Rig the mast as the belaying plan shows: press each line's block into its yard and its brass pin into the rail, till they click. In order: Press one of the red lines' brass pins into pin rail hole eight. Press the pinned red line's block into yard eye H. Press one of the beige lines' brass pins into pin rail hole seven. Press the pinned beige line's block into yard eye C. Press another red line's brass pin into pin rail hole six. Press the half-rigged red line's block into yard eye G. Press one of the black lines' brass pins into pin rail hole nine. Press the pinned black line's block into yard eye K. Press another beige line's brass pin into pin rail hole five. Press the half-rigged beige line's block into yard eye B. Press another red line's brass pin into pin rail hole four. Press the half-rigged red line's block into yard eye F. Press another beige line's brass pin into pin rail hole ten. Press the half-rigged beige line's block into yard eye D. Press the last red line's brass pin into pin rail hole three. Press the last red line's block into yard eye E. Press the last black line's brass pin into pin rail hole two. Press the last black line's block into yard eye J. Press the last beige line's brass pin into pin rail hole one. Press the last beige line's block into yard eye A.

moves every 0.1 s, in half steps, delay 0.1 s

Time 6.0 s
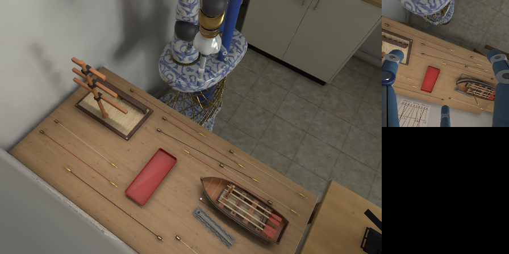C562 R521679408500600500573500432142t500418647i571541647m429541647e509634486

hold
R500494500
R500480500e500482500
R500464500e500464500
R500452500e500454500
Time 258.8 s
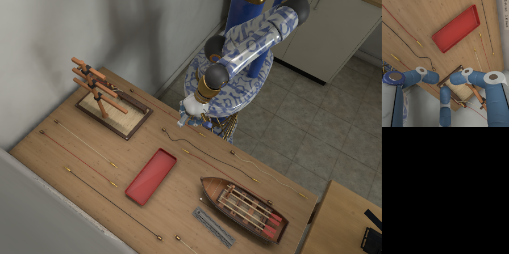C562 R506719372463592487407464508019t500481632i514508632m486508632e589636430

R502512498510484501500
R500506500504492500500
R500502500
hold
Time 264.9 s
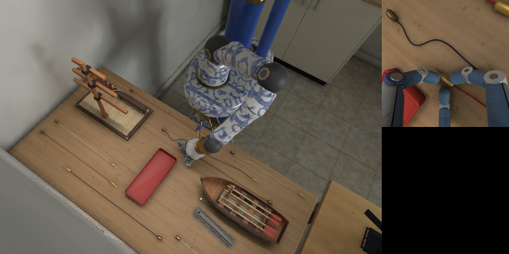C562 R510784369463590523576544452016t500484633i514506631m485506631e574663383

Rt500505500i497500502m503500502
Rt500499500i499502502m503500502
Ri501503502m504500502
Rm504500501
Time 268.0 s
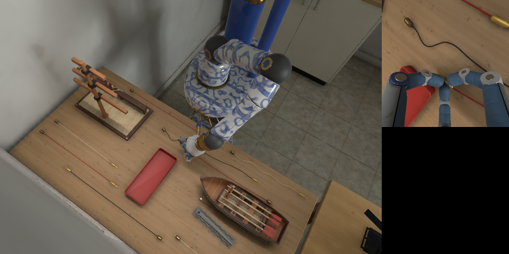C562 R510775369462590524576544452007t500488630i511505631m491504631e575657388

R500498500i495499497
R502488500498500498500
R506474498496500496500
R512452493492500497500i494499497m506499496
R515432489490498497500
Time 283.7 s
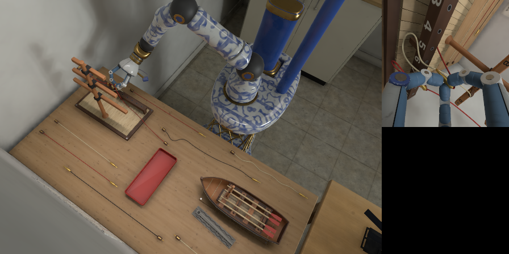C562 R427757439439556444464418456007t500487631i511506631m491504631e503655448

R502516504i492497495
R502518502504502502500t500503499
R502518502t500502499m509497494
R502516500
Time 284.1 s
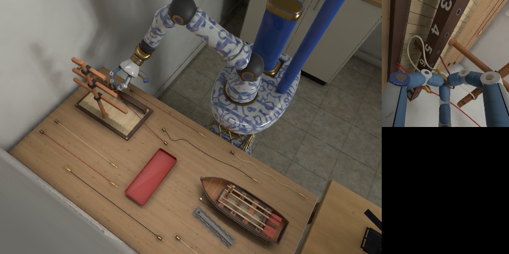C562 R427761440438557446465418455007t500488631i511505631m491504631e502657449

R500514502i491497494
R500512500
R500510500
R500508500
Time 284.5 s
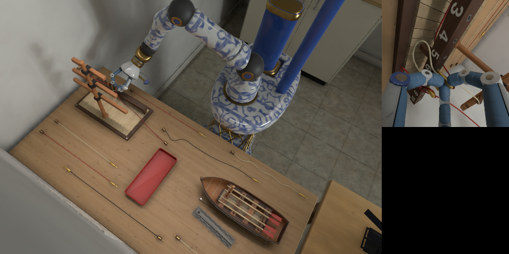C562 R427764440438557446465418455006t500489630i511506631m491504631e501659449

R500506500m509497493
hold
hold
Rt500500501i492497495
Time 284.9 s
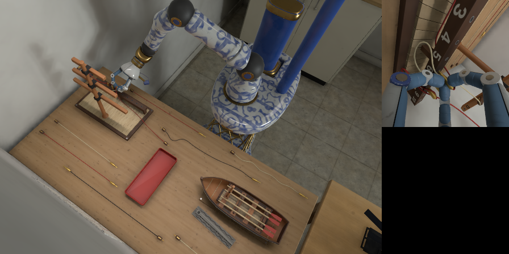C562 R427764440438557446465418455006t500489630i511506631m491504631e501659449

hold
R500504498502500498500t500502500i489495493m512496491
R498504496511500489500t500506497i485492488m516494486
R498502496517500485500i484492487m517493485
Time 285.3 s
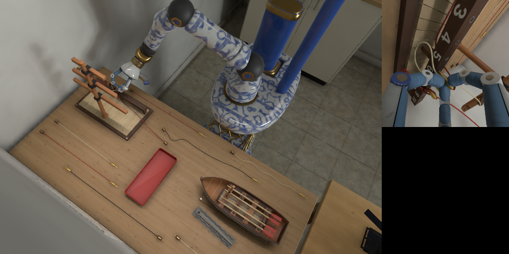C562 R427764440440560448462421452005t500490630i511506631m491504631e501658448

R500504498508500495500
R504504502496500506500
R502506502498500502500
R498506498506500494500i484491486m518493484
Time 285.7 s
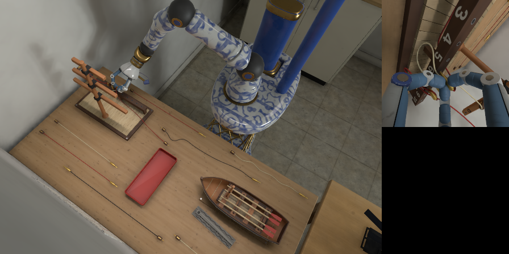C562 R428765440440561449462422451004t500491629i510507631m491504631e501657447

R498506496506500496500t500503499
R500506500500500500500t500502500
R500504500496500502500m518494484
R500504500t500502501
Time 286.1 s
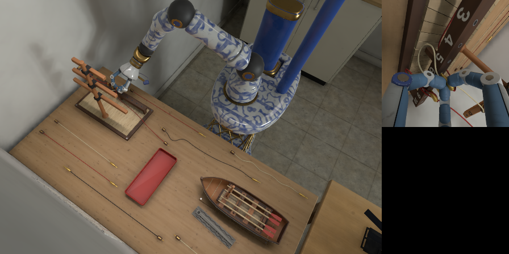C562 R427765440441563450461423449004t500492628i511506631m491504631e501657446

hold
hold
Rt500500502i485492488m517495486
R500500498i489494492m512496491
Rt500500501i496498497m505499497
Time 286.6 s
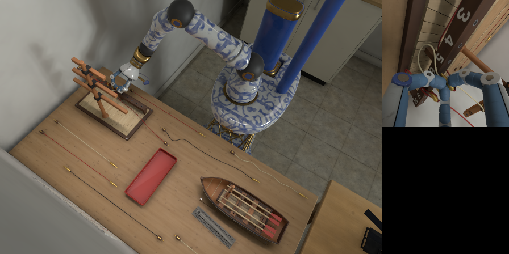C562 R427765440441563450461423450004t500492628i511506631m491504631e501658446

Rt500499500i500501500m499500500
Ri501501500m499501500
Rt500498500i502501500m498501500
Rt500497500i502501500m498502500
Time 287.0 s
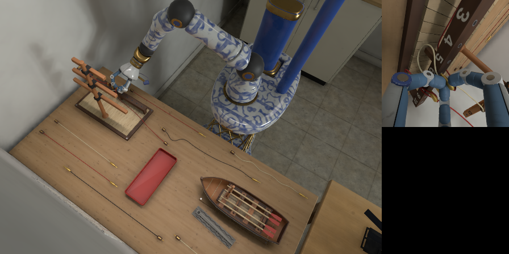C562 R427765440441563450461423450007t500491628i512507631m490504632e501658446

Ri502501500m498502500
Rm498502500
Ri499500500
R500494500
R500486500
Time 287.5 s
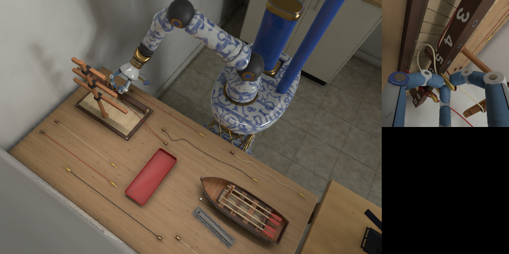C562 R427765440441563450461423450011t500488628i513508631m488506631e501657446

R500476500502500500500t500498501i500500501m497501501
R500470500506498498500m498501501
R498472498515494491500
R498476496525488484500t500498502i501500500
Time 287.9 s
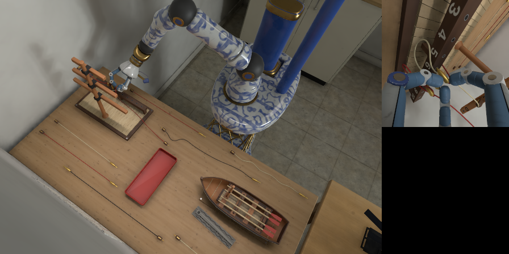C562 R427760440442565451460425447014t500487629i513508632m486507632e503653443

R498480494535484480500t500497502i501500500m499501500
R498482494542480475500t500497502
R496484494544478471500t500498502m499501501
R494486494544476469500
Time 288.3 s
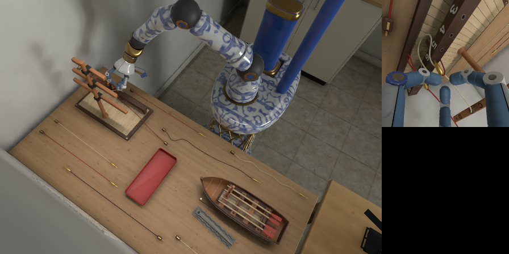C562 R427757440459584464459448425017t500484631i514508632m485508632e505649430

R496490496542474467500e483528419
R496492496540474467500t500503500i498499500m503499500
R496498496538476467500t500505500i496498501m505498500
R498504496532478470500t500505500
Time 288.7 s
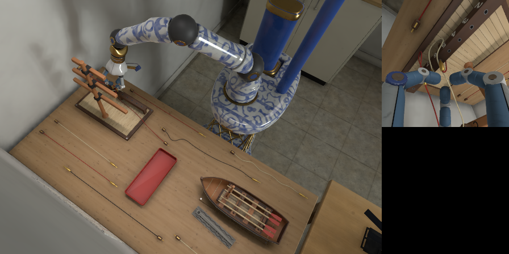C562 R427755440484598486467481408015t500485633i513508632m486508633e501656416

R500506496522482476500t500505500i496498500m505497500
R500506498515488485500t500504500i495497500m505497500
R500504500507494491500t500505500i495497500m505497500
Rt500505500i495497500m505497500
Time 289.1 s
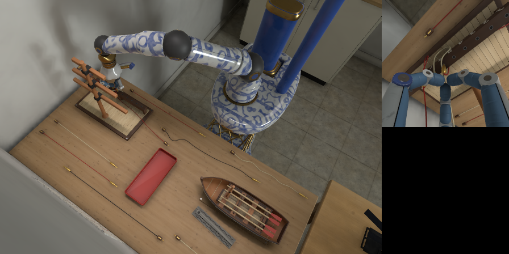C562 R427756439499600500475499403004t500490633i509505633m491505633e498662412

Rt500501500i499499499m501499499
Rt500503498i496497497m505497497
Ri495497496m505497496
R500508502i495497497
R502516504500502502500
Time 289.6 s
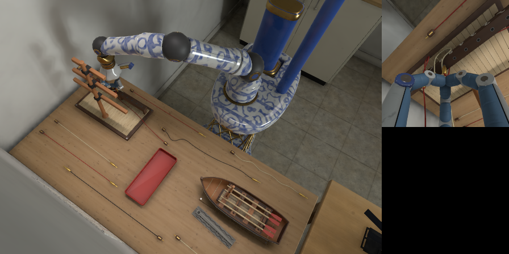C562 R427756440501600501476501403000t500492633i507504634m493504634e497663412

R502522504t500503498
R502522502500500502500
R502524502
R502522500t500507496i491495493m509495493
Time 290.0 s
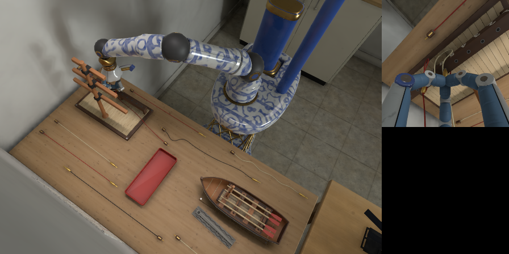C562 R427760440499600501476501403000t500493633i507504633m493503633e497664412

R500528500t500514490i481489483m519490483
R500532500t500520483i474485471m526486471
R500530500t500520482i473485470m527485470
R500532500
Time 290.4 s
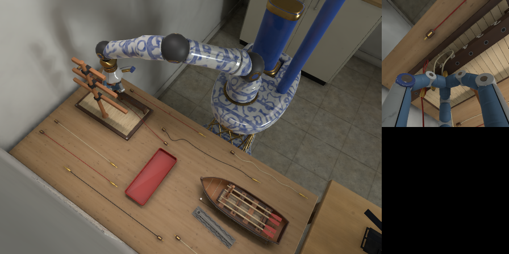C562 R427762440499600501476500403000t500495631i506503631m494503631e496665412

R500532500i474485472
Rm527485472
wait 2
R500530500t500517486i476486476m524486475
R500526500t500508493i487492488m514492488
R500518500t500496500i501500499m500501499
R500508500t500492502i506504502m494504502
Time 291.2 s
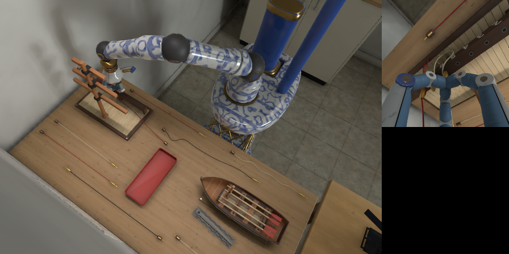C562 R427762440499600501476500403000t500494630i506503630m494503630e496665413

R500492500t500491503i508505503m493505503
R502476500i507504504m492505504e504492494
R502464502i503502502m495503502
R504458506t500500501m499501500
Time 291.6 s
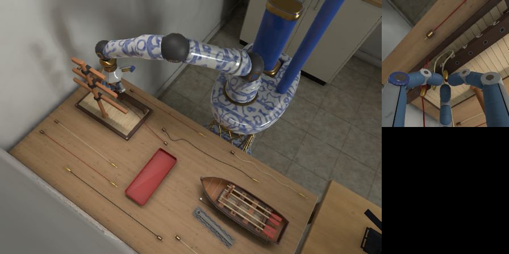C562 R427759440500600501476501403013t500485632i513507632m487507633e497663412

R511460517t500501500i499500500m501499500
R520462531
R531466546
R538470558
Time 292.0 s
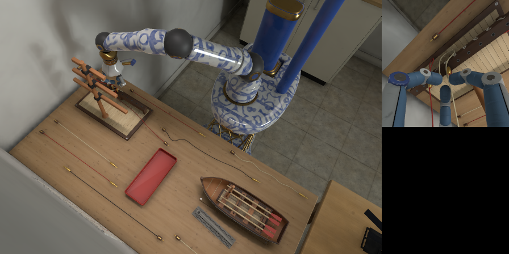C562 R430751445499600501476501403013t500486632i512507633m487507633e500657414

R538476560
R536480554
R527486540
R518492527
